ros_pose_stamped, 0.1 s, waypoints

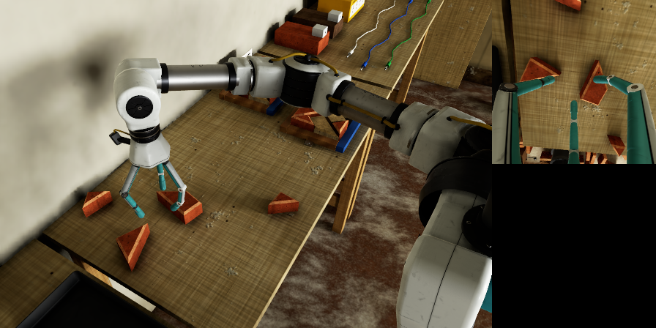R 623 59 83, -1 0 -100, -28 -96 0, 76, tips 0 -52 200, 45 26 200, -25 14 199. Base. Camera 110 427 774, 43 -59 -69, -81 -59 0
pose: {position: {x: 0.6228, y: 0.0586, z: 0.0825}, orientation: {x: 0.990, y: -0.143, z: -0.007, w: 0.001}}
gripper: {position: 0.0756}
thumb: {thumb_x: 0.0000, thumb_y: -0.0519, thumb_z: 0.1995}
index: {index_x: 0.0449, index_y: 0.0263, index_z: 0.1996}
middle: {middle_x: -0.0250, middle_y: 0.0143, middle_z: 0.1993}
base: {forward: 0.0000, left: 0.0000, turn_left: 0.000}

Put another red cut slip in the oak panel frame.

pose: {position: {x: 0.6344, y: 0.1491, z: 0.0812}, orientation: {x: 0.999, y: -0.051, z: -0.002, w: 0.001}}
gripper: {position: 0.0759}
thumb: {thumb_x: 0.0000, thumb_y: -0.0525, thumb_z: 0.1996}
index: {index_x: 0.0455, index_y: 0.0269, index_z: 0.1998}
middle: {middle_x: -0.0255, middle_y: 0.0146, middle_z: 0.2002}
base: {forward: 0.0000, left: 0.0001, turn_left: 0.000}
